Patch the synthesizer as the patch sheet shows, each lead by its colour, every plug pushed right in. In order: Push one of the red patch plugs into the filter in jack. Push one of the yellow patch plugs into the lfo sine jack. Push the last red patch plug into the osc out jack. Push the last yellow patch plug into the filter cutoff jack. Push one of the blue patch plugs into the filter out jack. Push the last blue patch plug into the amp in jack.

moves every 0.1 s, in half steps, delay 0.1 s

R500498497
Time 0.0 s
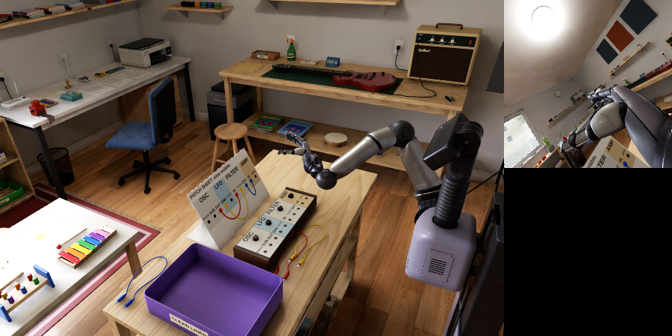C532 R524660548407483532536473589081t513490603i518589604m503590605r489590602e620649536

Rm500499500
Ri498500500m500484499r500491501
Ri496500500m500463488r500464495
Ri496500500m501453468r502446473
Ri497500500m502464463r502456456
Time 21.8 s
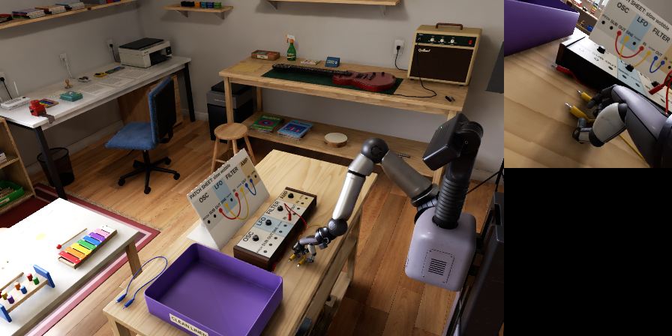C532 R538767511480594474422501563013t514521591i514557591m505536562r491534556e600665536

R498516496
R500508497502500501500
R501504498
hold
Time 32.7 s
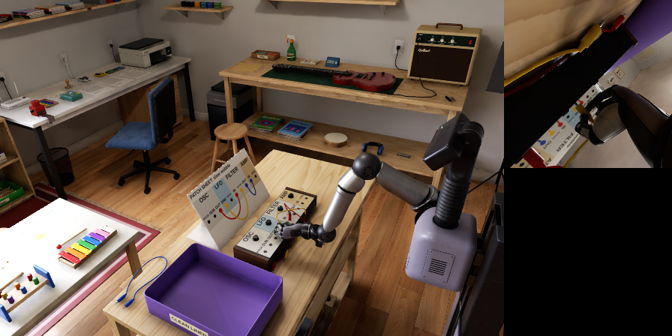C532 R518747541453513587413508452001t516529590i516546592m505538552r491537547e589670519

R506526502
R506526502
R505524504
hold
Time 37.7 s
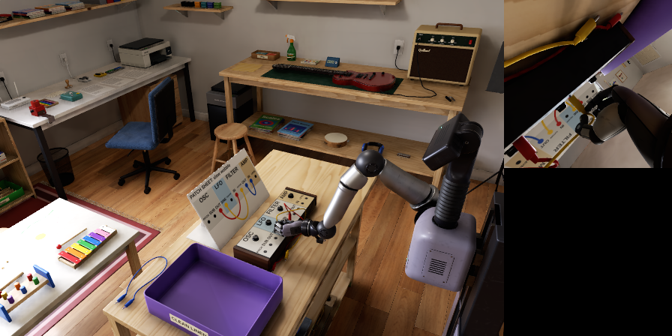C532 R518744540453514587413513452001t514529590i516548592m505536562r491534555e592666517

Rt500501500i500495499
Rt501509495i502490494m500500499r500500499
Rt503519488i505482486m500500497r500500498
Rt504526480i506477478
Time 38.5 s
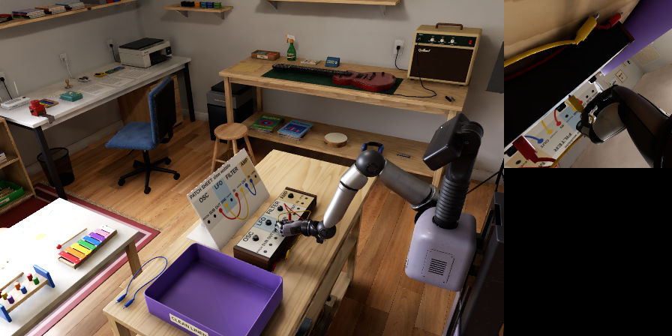C532 R518744540453514587413513452000t515532590i516544592m506536558r491534552e592666517

R503510500t504525481r500500498
R503516500
R503522500t504525480i506477478m500500498r500501498
R503528500
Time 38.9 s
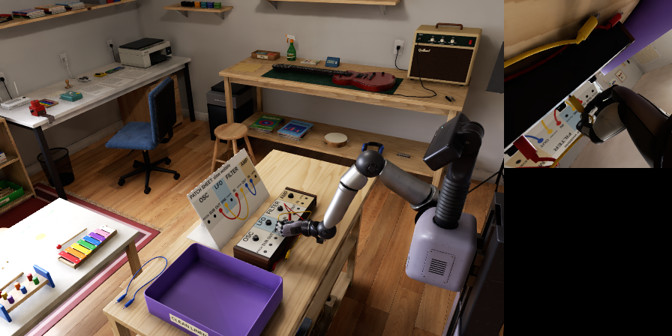C532 R518744540453513587413512452000t515532590i516544592m506536555r491534550e591666517

R503532500
Ri507476477m500501499r500501498
hold
R503512503
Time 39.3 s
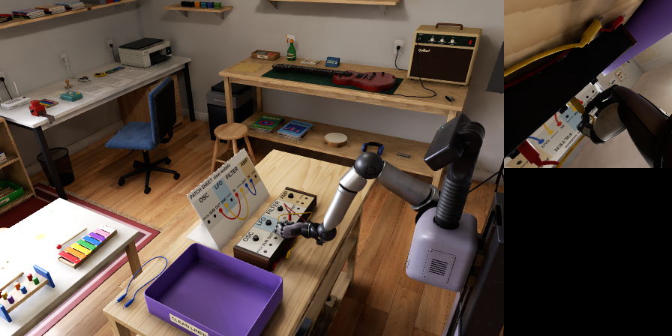C532 R518745540453512588413512452000t513532590i516544592m506537554r491535548e590668517

R503506503
R503504503
hold
hold
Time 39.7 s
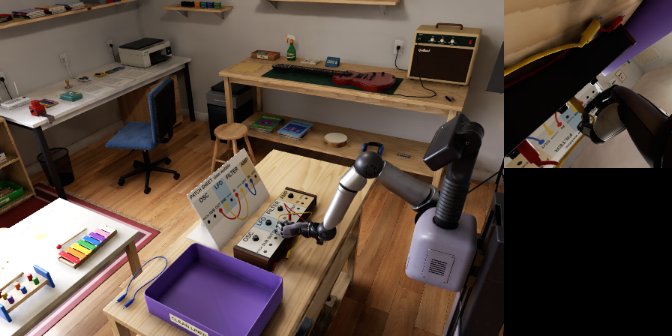C532 R518745540453513587413512452000t513532590i516544592m506537553r491536547e591667517

hold
hold
hold
Rt506525480m500500499r500501500
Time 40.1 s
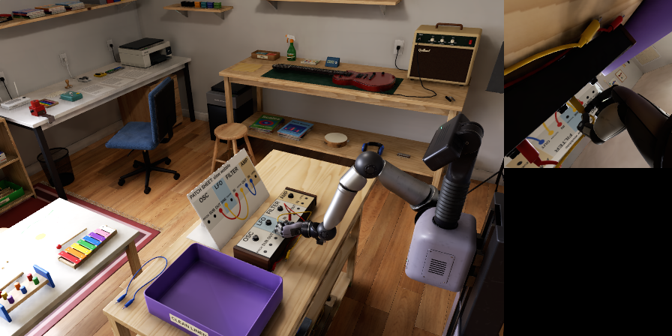C532 R518745540453513587413512452000t513532590i516544592m506537553r491536547e591667517

Rt505521485i506480482m500500501r500500501
Rt503508495i502494493m500499505r500499504
Rt501493500i499509498m499501506r500498508
Rt501488502i498513499m499500508
Rt500486503i497513500
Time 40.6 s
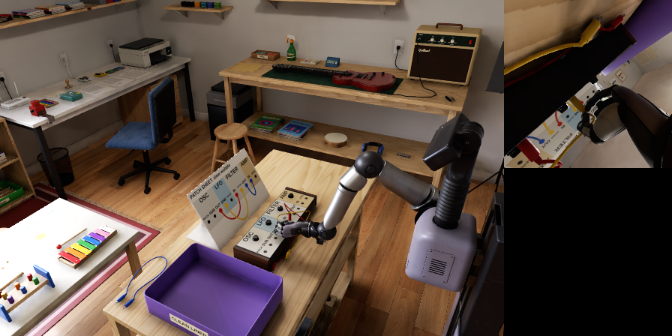C532 R519746541453514587413513452000t514531589i517549591m505537558r491534552e591667517

Rt500492501i497511501
Rt500498499i499503500
Ri500499500
Rt500501499
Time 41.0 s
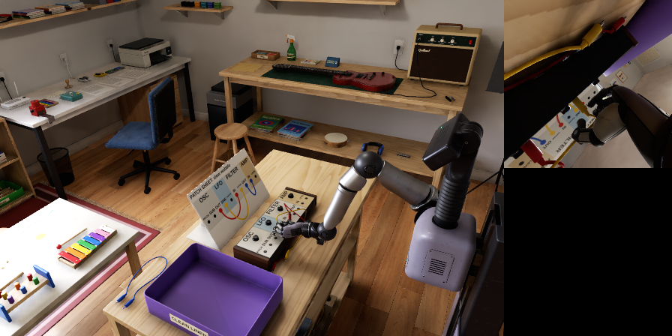C532 R519746541453514587413513452016t514521591i514560591m505537562r491534555e591667517

Ri500498500
R502496494
R506492487
R513480477499502502500
R518468465497502503500
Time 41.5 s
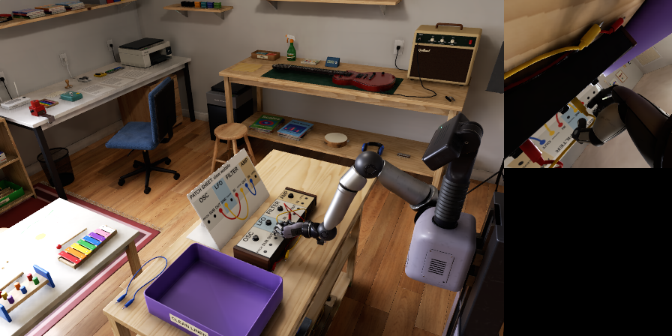C532 R519746540453514587413513452014t514521590i514558591m505537562r491534555e591667517

R518464465490506505500e519470493
R511466472482510511500
R503474484474516514500
R498480493469520518500
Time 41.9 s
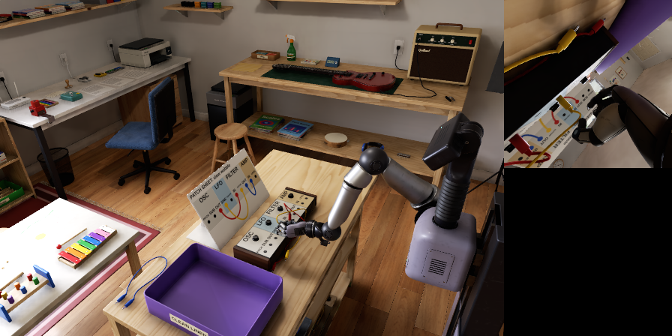C532 R522740534456517588412508454014t514521590i514558591m505537562r491534555e594662515

R497486495466522521500
R497488497466522521500
R498490499467522522500
R497488500467522522500
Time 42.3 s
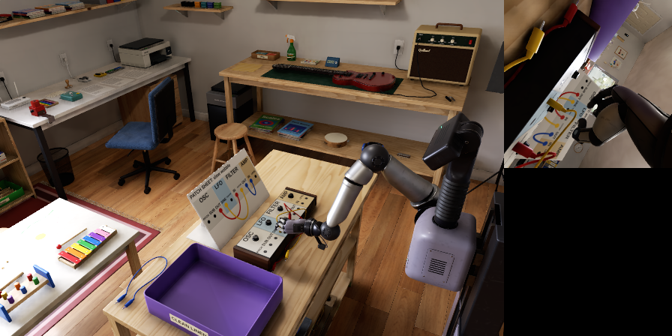C532 R521738534464530588407489466014t514521590i514558591m505537562r491534555e595661518

R498490499469524523500
R498490499469524523500
R501492498469524523500e499512523
R500490500469524523500
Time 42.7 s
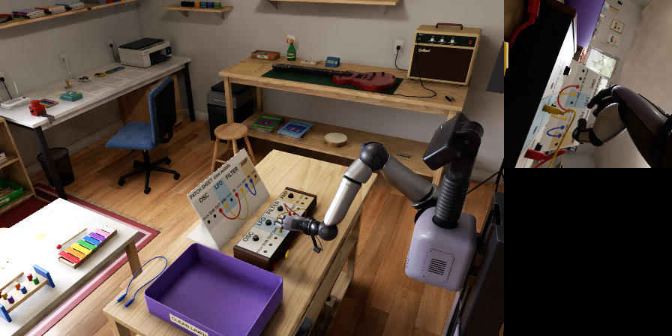C532 R521737534472543586406470484014t514521590i514558591m505537562r491534555e595663521

R500492500469526523500
R501492498470526525500
R503494497470526525500
R503494497470526525500
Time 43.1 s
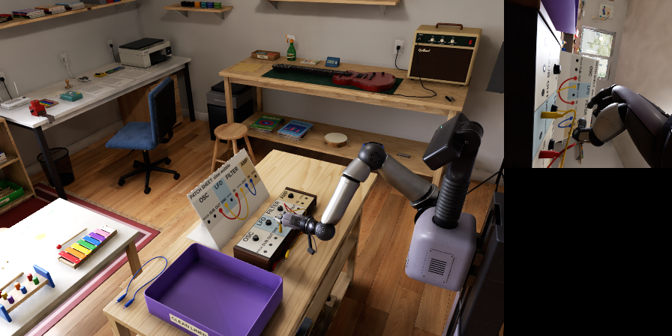C532 R521736534478556580411455506014t514521590i514558591m505537562r491534555e595664525

R503496497470526525500
R503496497472526526500
R504498495473526524500
R504500495473528524500
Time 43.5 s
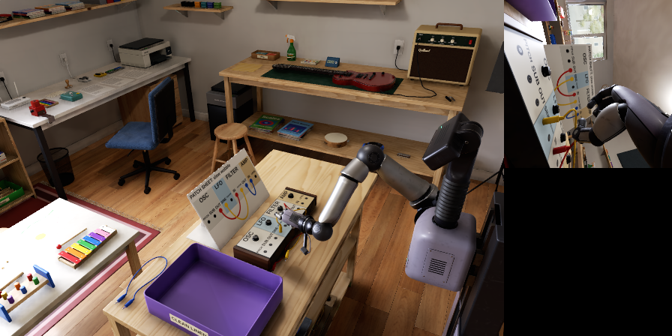C532 R522735533480567572422445529014t514521590i514558591m505537562r491534555e594666527

R504500493473528524500
R502502491472528526500
R502504491473528524500
R502506491473528524500
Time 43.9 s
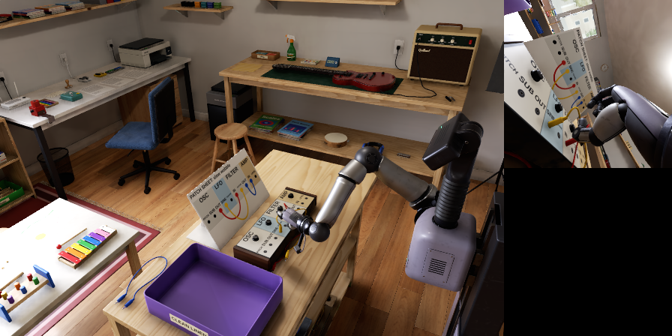C532 R522736532481575563438441552014t514521590i514558591m505537562r491534555e593669528

R502508491472528523500
R502508489472528523500
R502510489473530522500
R503512487475530523500
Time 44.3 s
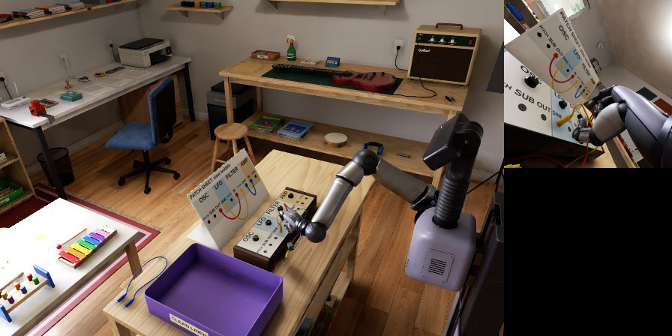C532 R523738530479583552457444571014t514521590i514558591m505537562r491534555e591672529

R502514486475530523500
R503516484474530520500
R503518484473530519500
R505520483473530519500e489530506
